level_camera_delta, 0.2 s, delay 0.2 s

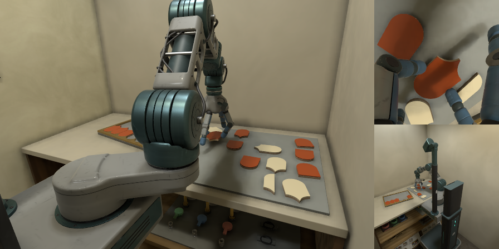R 94 331 833, 0 100 0, -86 0 51, 51, tips 0 -36 157, 107 0 151, 0 35 156, -100 0 154. Base. Camera 379, -2 33 94, 100 5 0

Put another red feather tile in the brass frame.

R440486516498567499485t500507498i494500504m500490497r502500502 B500500500
